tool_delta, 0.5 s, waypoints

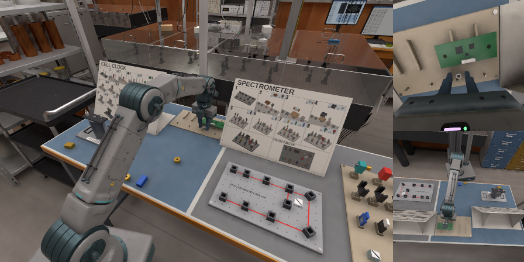R 30 568 751, 0 100 0, 83 0 -55, 30. Base. Camera 595, -1 62 78, 100 1 0

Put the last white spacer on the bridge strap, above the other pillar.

R500499500500500500480
